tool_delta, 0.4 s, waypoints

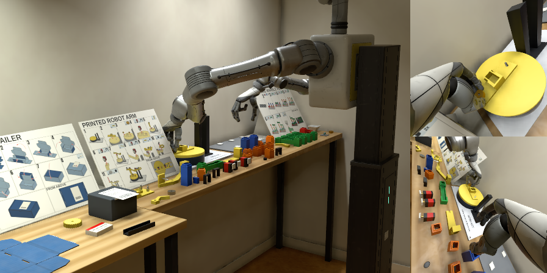R 187 412 2493, 0 100 0, -99 0 -12, 53, tips 13 16 134, 26 85 136, 7 85 136, -11 44 71. L -142 519 2326, 0 100 -2, 57 -1 -82, 18, tips 16 -35 133, 25 -68 135, 6 -70 135, -11 -45 62. Base. Camera 604, 0 20 98, 100 0 0

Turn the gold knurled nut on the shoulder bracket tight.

R499500500500500500501t500500500i500501500m500501500r500500499 L500499499501501525502t500501500i500499500m500499500r500500500 B500500500
